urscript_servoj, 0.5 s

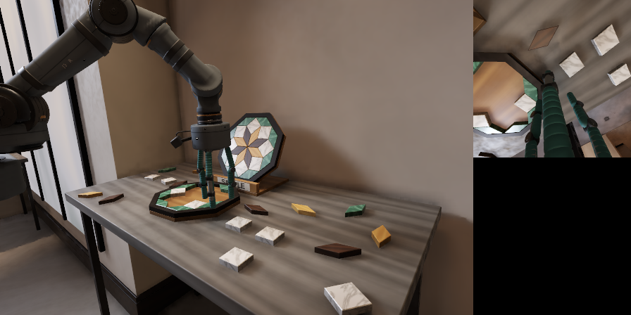R joints 52 -24 44 93 -13 50 -47, 516 -317 68, 0 0 -100, 10 -100 0, 71. Torso joints 768. Base. Camera 76 -834 317, 70 68 -21, 69 -72 -6
servoj([0.9158, -0.4232, 0.7633, 1.6232, -0.2277, 0.8807, -0.8255])
rq_move(113)
set_torso([0.768])
set_base([0.000, 0.000, 0.0000])

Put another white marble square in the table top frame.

servoj([0.9286, -0.3035, 0.9151, 1.3592, -0.2749, 1.0065, -0.9567])
